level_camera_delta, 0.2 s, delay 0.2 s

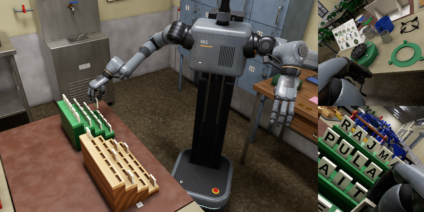R -332 818 1268, -18 97 -15, -79 -23 -57, 2, tips 16 36 123, 24 55 124, 6 54 124, -13 42 57. L 429 574 818, 0 100 0, 32 0 95, 96, tips 17 13 122, 29 -106 123, 6 -107 125, -18 -107 121. Camera 954, 1 56 83, 100 -1 0

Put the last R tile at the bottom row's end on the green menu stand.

R486540521500500500499t506536481i498481491m500484491r500499500 L500500500500500500500
